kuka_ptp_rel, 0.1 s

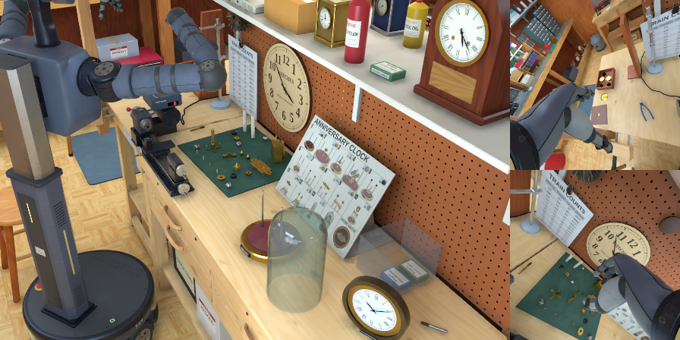R joints 110 73 -84 127 73 -102 73, 448 -336 356, -4 -4 -100, 90 -44 -1, 31, tips 15 14 125, 15 77 126, 6 44 74, -10 40 66, -22 39 59. L joints 109 43 -72 102 78 -98 56, 541 175 456, 0 0 -100, -100 0 0, 96, tips 15 12 123, 21 -106 124, 4 -106 125, -13 -107 122, -28 -104 102. Torso joints 719. Base. Camera -1114 -1381 1111, 74 40 -54, 48 -88 0

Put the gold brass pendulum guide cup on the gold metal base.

R: PTP_REL {A1 -2.21, A2 2.06, A3 -1.30, A4 1.00, A5 -2.94, A6 -0.01, A7 2.63}
R: GRIP(14.4)
R: SET_thumb({thumb_x 1.0, thumb_y 11.2, thumb_z -1.0})
R: SET_index({index_x 2.0, index_y -11.1, index_z -2.0})
R: SET_middle({middle_x 0.0, middle_y 0.0, middle_z -1.9})
R: SET_ring({ring_x 0.1, ring_y -0.4, ring_z -2.3})
R: SET_little({little_x 0.8, little_y 1.0, little_z -1.8})
